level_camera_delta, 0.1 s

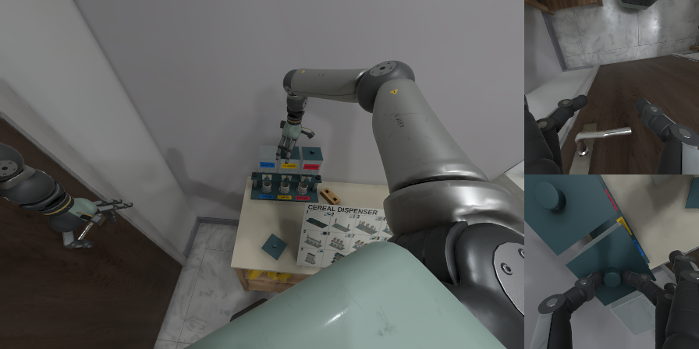R 132 531 632, 1 100 1, -54 1 -84, 23, tips 0 -20 144, 23 78 145, 0 20 145, -23 78 145. L -510 533 233, 0 100 0, -30 0 -95, 60, tips 0 40 145, 23 -103 129, 0 -38 147, -23 -102 129. Base. Head -25 48. Camera 856, 0 75 67, 100 0 0

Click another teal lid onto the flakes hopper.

R500498500500500500503t500497501i500513493m500500500r500513493 L500500500500500500501t500500500i500501501m500500500r500500500 B500500500 E501500
